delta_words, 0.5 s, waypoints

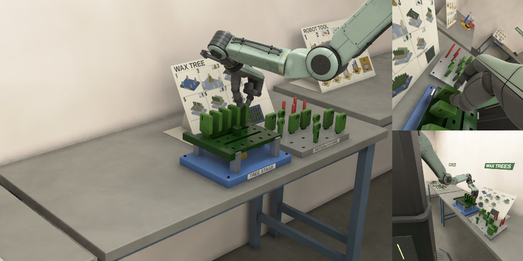R 177 705 1975, 2 100 5, 78 -5 62, 7, tips 20 38 148, 22 74 150, 8 54 76, -14 51 68. Base. Camera 863, 1 38 93, 100 -2 0

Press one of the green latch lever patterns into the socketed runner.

R right 44 up 30 away 7 ccw 13 tipright 1 open 1t500500500i499502500m500499508r500497511 B500500500
